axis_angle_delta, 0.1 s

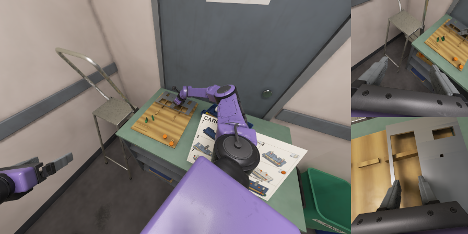R 589 -583 43, 54 11 -83, 20 -98 0, 41. L 504 99 327, 57 -48 -67, -65 -76 0, 94. Base. Head -49 49. Camera 103 -60 708, 43 -49 -75, -75 -66 0

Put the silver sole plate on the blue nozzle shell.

right position: -2.0 -1.1 2.3; rotation: -0.50 -0.19 0.84 2.4; gripper: 4.4
left position: -0.1 0.1 0.1; rotation: -0.49 -0.87 0.05 0.1
base: 0.0 0.0 0.0
